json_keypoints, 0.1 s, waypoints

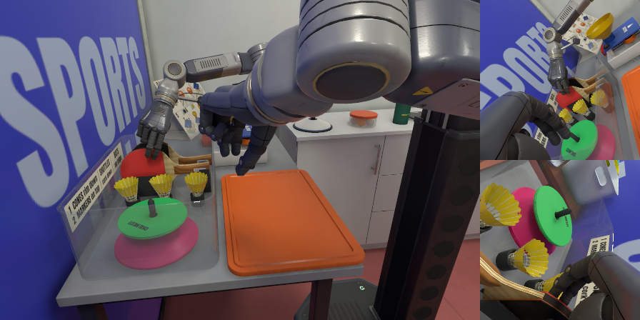R 687 -113 141, 42 0 -91, 0 100 -1, 21, tips 15 29 125, 24 65 126, 6 65 126, -10 40 62, -22 39 56. L 476 292 281, 21 -31 -93, -30 88 -37, 23, tips 15 -28 125, 23 -66 126, 6 -67 125, -10 -40 66, -21 -39 60. Base. Camera 500 651 435, -7 -91 -40, -99 10 -3
{"right": {"points": [636.2, -112.5, 250.0, 687.1, -133.6, 141.4, 687.0, -92.4, 141.2], "thumb": [15.1, 28.7, 124.8], "index": [24.1, 64.7, 125.6], "middle": [6.5, 65.2, 125.7], "ring": [-9.7, 39.6, 61.6], "little": [-21.8, 39.3, 55.7]}, "left": {"points": [449.9, 330.0, 392.3, 469.2, 311.6, 273.3, 482.1, 273.4, 289.2], "thumb": [14.7, -27.8, 124.6], "index": [23.3, -65.8, 125.8], "middle": [6.4, -66.6, 125.2], "ring": [-9.7, -40.4, 66.0], "little": [-21.2, -39.1, 59.7]}, "base": [0.0, 0.0, 0.000]}

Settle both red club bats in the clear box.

{"right": {"points": [635.6, -112.8, 249.9, 686.7, -134.4, 141.4, 686.5, -92.4, 141.1], "thumb": [15.3, 28.4, 124.8], "index": [24.2, 65.0, 125.6], "middle": [6.4, 64.9, 125.8], "ring": [-9.7, 40.9, 63.9], "little": [-21.7, 39.3, 56.7]}, "left": {"points": [450.9, 330.9, 392.1, 469.3, 312.0, 273.0, 482.5, 273.8, 289.1], "thumb": [14.7, -27.5, 124.7], "index": [23.3, -66.0, 125.8], "middle": [6.4, -66.7, 125.2], "ring": [-9.7, -40.3, 66.1], "little": [-20.9, -39.1, 59.8]}, "base": [-0.5, 0.2, 0.000]}
